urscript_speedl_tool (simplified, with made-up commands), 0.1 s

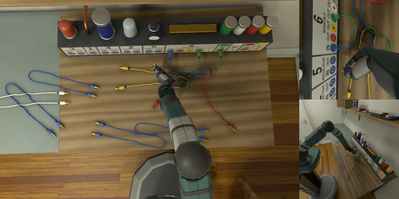R 40 1204 299, -55 29 78, 53 85 6, 3, tips 13 33 124, 16 58 125, 7 45 63. Base. Camera 1276, 1 99 13, 100 -1 0

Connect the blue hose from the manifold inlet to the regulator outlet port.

speedl(in_tool([0.050, 0.074, 0.088, -0.07, 0.22, 0.34]), a=5)
rq_move(255)
set_thumb([-0.005, 0.025, -0.010])
set_index([0.003, -0.026, -0.016])
set_middle([0.000, 0.000, 0.000])
set_base([0.000, 0.000, 0.00])
